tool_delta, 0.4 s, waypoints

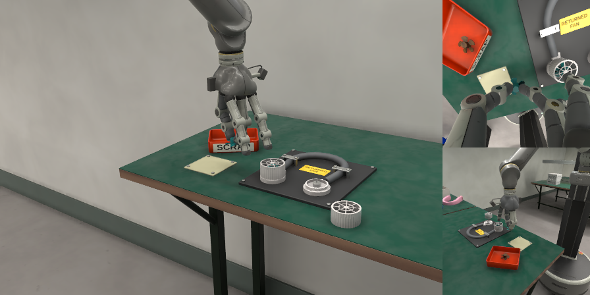R 12 411 1171, 0 100 0, 51 0 -86, 11, tips 0 -19 176, 30 100 174, 0 15 177, -30 99 174. Camera 508, -2 36 93, 100 5 0

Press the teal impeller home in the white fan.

R530591500500500504489t500514494i500495501m500482493r500495502
